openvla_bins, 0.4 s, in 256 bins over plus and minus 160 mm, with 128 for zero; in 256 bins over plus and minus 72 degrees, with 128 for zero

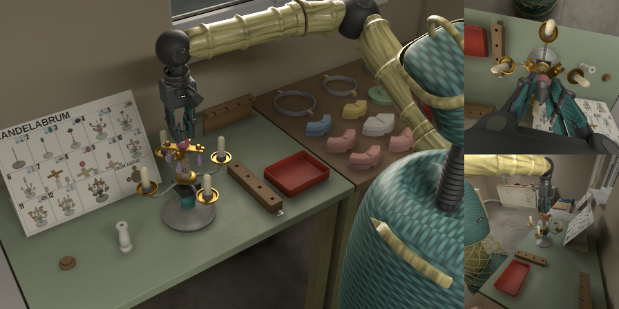R -130 -62 1347, 2 79 62, -90 28 -34, 27. Camera 1062, -1 -79 -61

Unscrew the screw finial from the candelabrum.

127 128 128 126 66 80 48
